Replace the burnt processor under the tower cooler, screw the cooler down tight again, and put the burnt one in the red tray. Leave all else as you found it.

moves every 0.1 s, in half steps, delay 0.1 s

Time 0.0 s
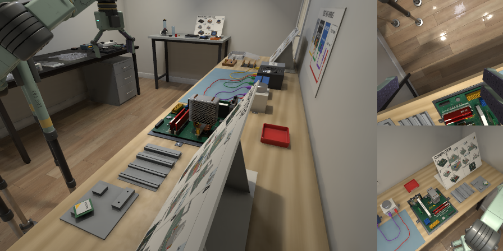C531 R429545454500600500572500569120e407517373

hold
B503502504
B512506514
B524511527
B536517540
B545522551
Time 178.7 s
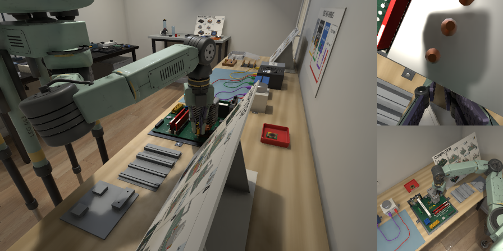C531 R508590395502600505600498496012e441544332

R500500502501610504500
R500500502501612506500
R500500500503612507500
R500500500503612505500
R500500500501610504500
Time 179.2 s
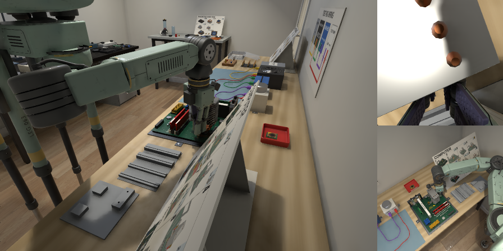C531 R508590395502600504538503408011e439535334

R500500500501610506500
R500500500503612507500
R500500500503610505500e496492501
R500500500501610504500e500502500
R500500500503612507500e504510499
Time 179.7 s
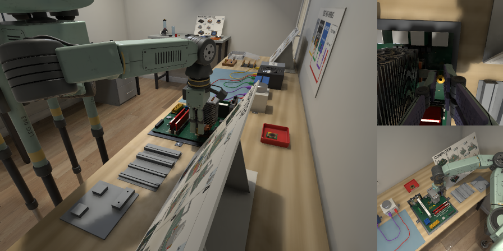C531 R509590395502600504448505415011e438529335

R500500500503610507500e502500500
R500500500503610505500e500500500
R500498500501602504510e500506498
R500498500502564502508
R500500500500512500500
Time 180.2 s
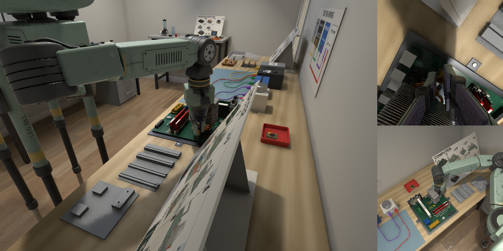C531 R509590395502600504400502495013e438530335

R498500500500454498500
R500500500498412498500
R500500500499394496500
R500500502499388496500e511542492
R500500500497388495500
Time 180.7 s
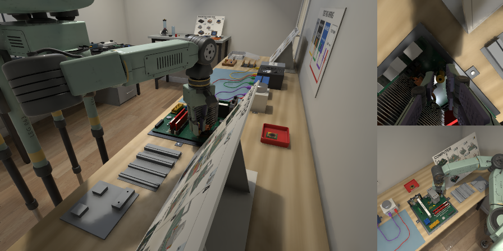C531 R508590395502600505428504431019e439537333

R500502500497388495500
R500502500499390496500
R498500502499390496500
R500500500499388494500
R500500500499390496500
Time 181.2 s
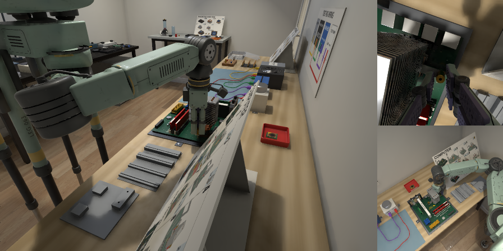C531 R508590395502600504515504401019e442545332

R500500500499390496500e502504500
R500500500497390495500
R498500500497388495500
R500500500499388496500e496500497
R500500498499390496500e490486497
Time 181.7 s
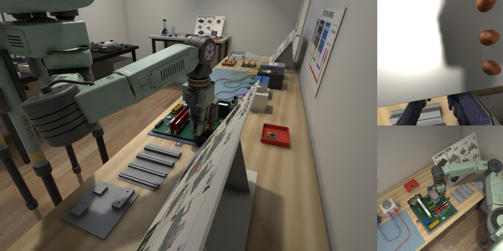C531 R508590395502600504593500463019e442547332

R500500498499398496489
R500500500498438498500
R500500500500488500500
R500500500502544502500
R500500502502588502500
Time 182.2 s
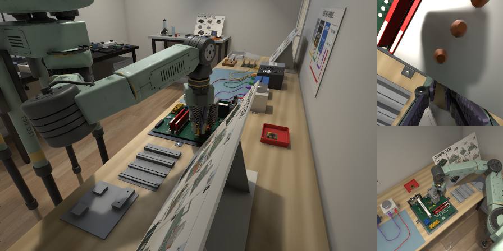C531 R508590395501600504599498513012e442546332

R500500502501608504500
R500500502501612504500
R500500502501610504500
R500500500503612505500
R500498500503610505500
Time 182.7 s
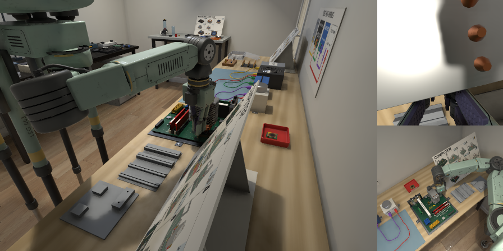C531 R508590395502600504565502424010e439538333

R500498500501612506500
R500498500503610507500
R500498500503610505500
R500498500501610504500e495484503
R500498500501608506500e502500500
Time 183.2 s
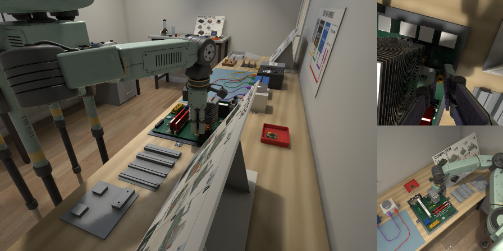C531 R509590395502600504457505410010e437529335

R500498500503610507500e500496502
R500498500503610505500e500502500
R500498500501612504500e500502498
R500498500501602504500e503510496
R500498500501564504500
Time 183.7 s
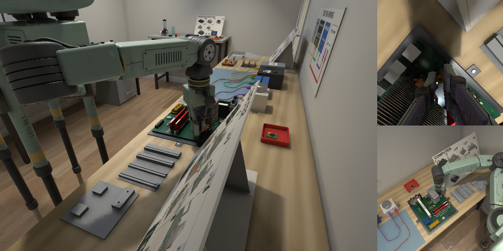C531 R509590395502600504402503480010e438529335

R500498500502524502500
hold
hold
R500498500500498500508
R500498500500488500500
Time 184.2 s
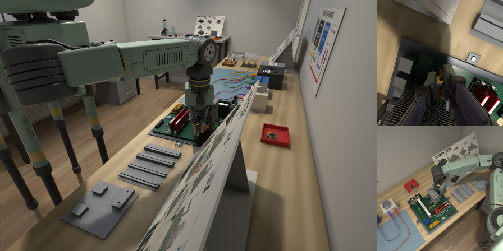C531 R509590395502600504400502499011e438530335

R500498500500450498500
R500502500501412496500e507538491
R500502502499392496500
R498500502497388495500
R498500500497388495500
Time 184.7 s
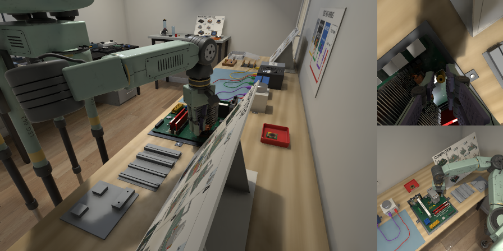C531 R509590395502600504429504430019e440537333

R500500500499392496500
R500502500499388496500e511542495
R498502500499388496500
R500500500499390496500
R500500500499390496500e504518499
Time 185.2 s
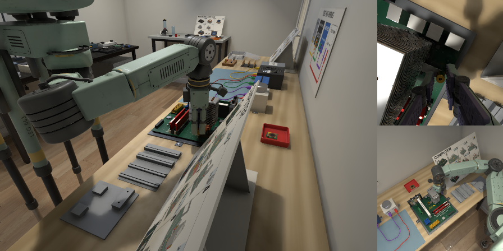C531 R508590395501600504525504403019e442546332

R500500500499390494500e496494499
R498500500499392494500
R498498500497390495500
R500500500497388495500e498492500
R502500498499388496500
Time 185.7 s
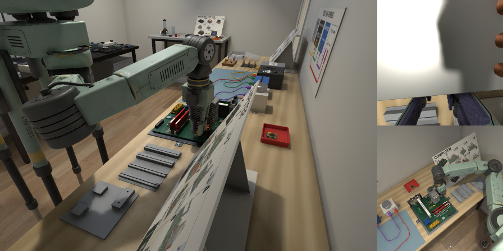C531 R508590395502600504599499483019e442547332

R500500498499398496489
R500502500498440498500
R500500500500488500500
R500500500502544502500
R500500500501590504500
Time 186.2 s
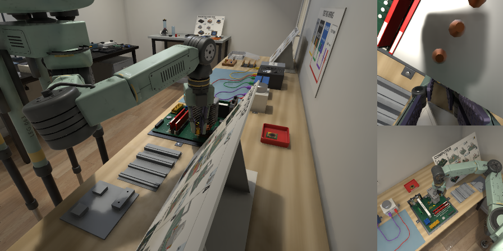C531 R508590395501600504600498505017e442548332

R500500502501608504500
R500498502501608504500
R500498500501608504500
R500498500501610504500
R500498500501614504500
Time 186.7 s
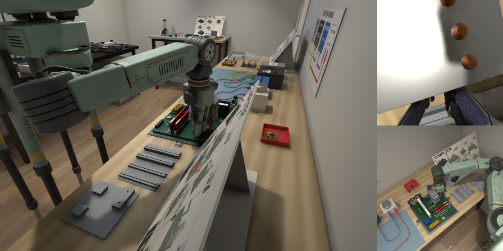C531 R508591395502600504557502418011e440539333

R500498500503612505500
R500498500503610505500
R500498500501610506500
R500498500501612506500e495466509
R500498500501610504500e498492502
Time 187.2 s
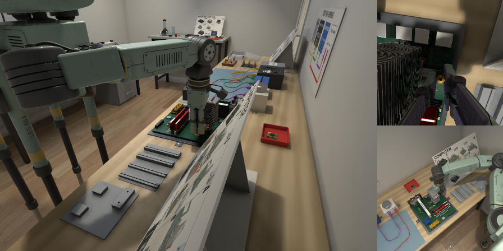C531 R509591395502600504458504409010e438529335

R500498500503612505500
R500498500503612505500e500502500
R500498500503612505500e500502500
R500498500503602505510e503514496
R500498500501564504508e505518495
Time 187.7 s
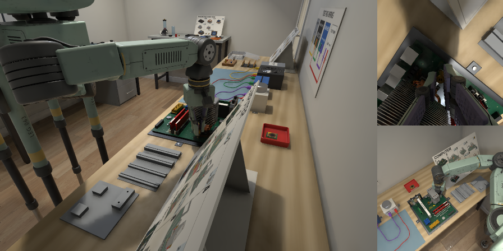C531 R509590395502600504401503488012e438529335

R500500500500514502500
R500502500498454498500
R500500502499412496500
R500500500499392496500
R500500500499388496500e511540493
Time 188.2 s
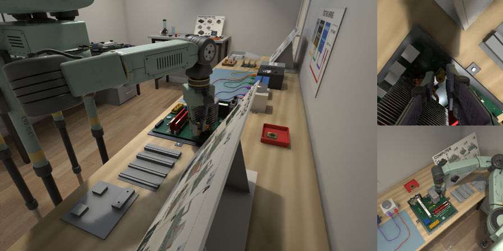C531 R509590395502600504416504446019e439536334

R498500500499390496500
R500500500499388496500
R500500502497388495500
R500500502497390495500
R498500500499390496500
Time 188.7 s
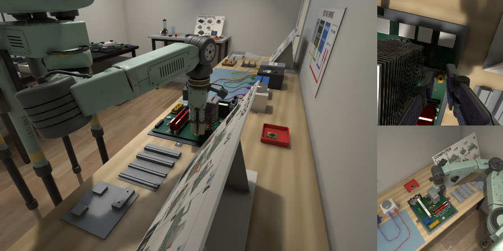C531 R508590395502600504514504401019e442544333

R498502500499388496500e502516498
R500502500499390496500e500500500
R500500500499390496500
R500498498499390496500e500510498
R500500498499390494500e494490499
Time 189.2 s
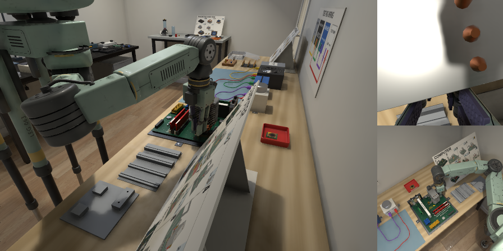C531 R508590395501600504588501453019e442547332

R500500498499390494500
R498500500499398496500
R500500500498436498500
R500500500498476500500
R500500500500496500500
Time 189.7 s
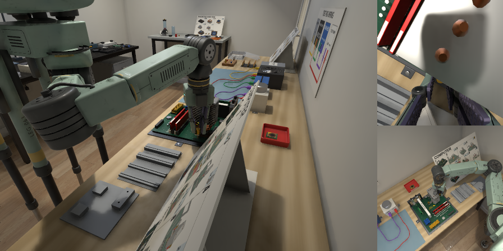C531 R508590395501600504598498522019e442548332

hold
hold
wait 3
R500502500
hold
hold
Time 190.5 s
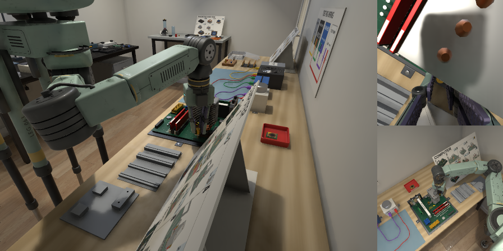C531 R508591395502600505598497521019e442549332

hold
R498500500500502500481
R498500500500510500500
R500500500500542502500
R500500500501576504500
R500500500501592504500
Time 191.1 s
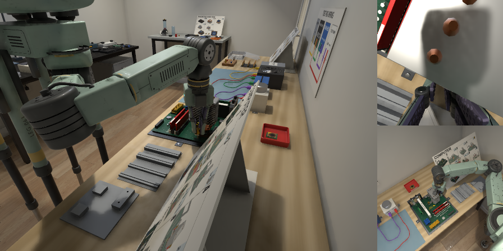C531 R508591395502600504600499491011e442546332

R500500500501596504500
R500500500501596504500
R500500500501596504500
R500500500501594504500
R500500500501592504500
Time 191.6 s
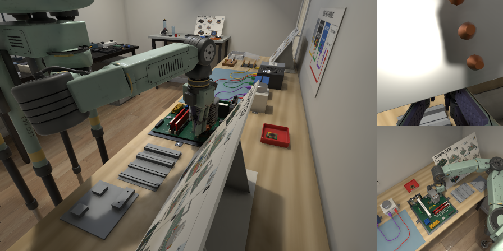C531 R508591395502600504555502417010e440539333

R500498500501576504500
R500498500502556502500
R500498500502548502500
R500498500502548502500
R500498500502548502500
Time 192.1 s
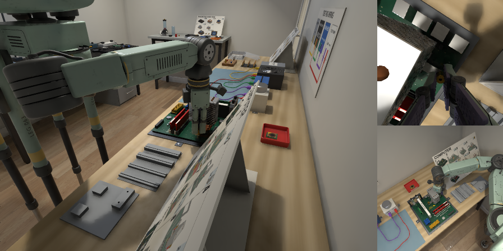C531 R508591395502600504506503400010e439533334

R500498500504548503500
R500498500504546503500
R500498500502544502500
R500498500502534502500e500496502
R500498500502524502500
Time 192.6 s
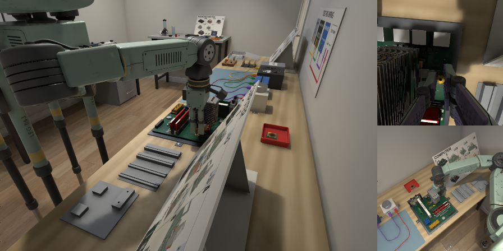C531 R509591395502600504464504407010e438529335

R500498500502518502500
R498498500502516500500
R500500500500498500500
hold
hold
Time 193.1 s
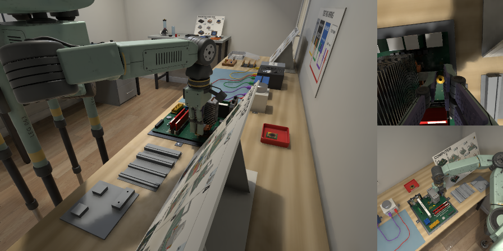C531 R509591395501600503456504410010e438529335

hold
hold
R500498500502528500500
R500496500504552501500e497514493
R498496500504540501500e498530488
R498496500502516500500
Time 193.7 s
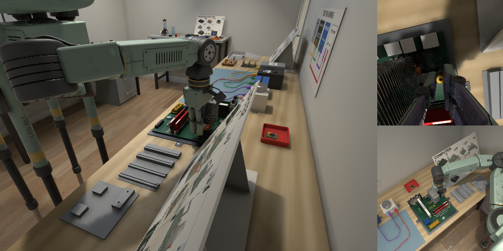C531 R509591395502600504437504422010e438531335

hold
hold
R500500500500500500500
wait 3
R498500500500500500514
hold
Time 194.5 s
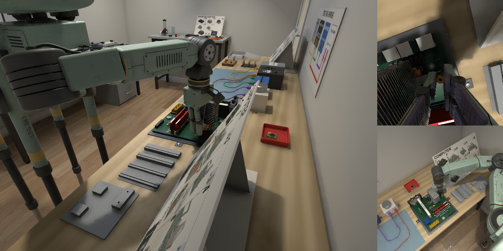C531 R509591395502600504435504424010e438531335

hold
hold
R502498500
R500484500502500500500
R498466498
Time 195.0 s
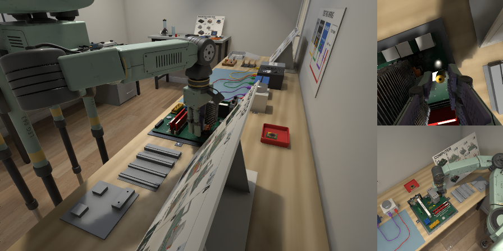C531 R509590395502600504435504424024e438531335

R494440497
R486420498498500500500
R474410500496500501500
R459410504495500503500
R445416506495500503500
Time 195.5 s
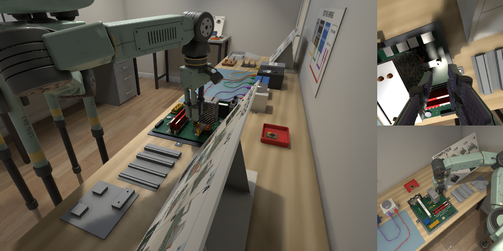C531 R504571395502600503435503424024e433521337

R430426508496500501540e457470502
R420444511498500502540
R418464511500500502540
R430478508500500502538
R451486505
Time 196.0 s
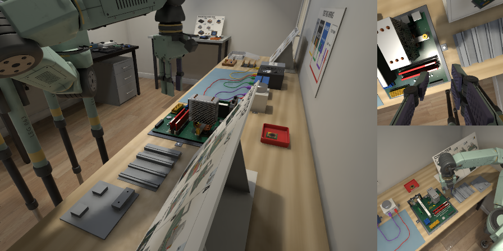C531 R483555398502600500435501424049e419515336

R475494503
hold
hold
R500500500
hold
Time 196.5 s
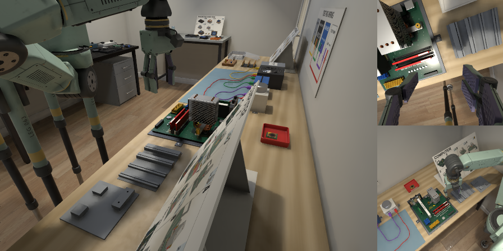C531 R480554398501600500435501424070e417515336

hold
hold
hold
hold
hold
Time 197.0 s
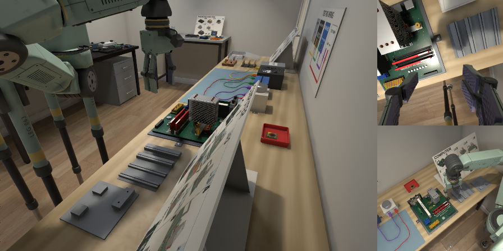C531 R480554398501600500435501424070e417515336

hold
hold
hold
hold
hold
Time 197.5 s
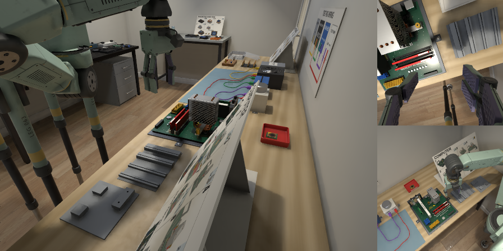C531 R480554398501600500435501424070e417515336

done
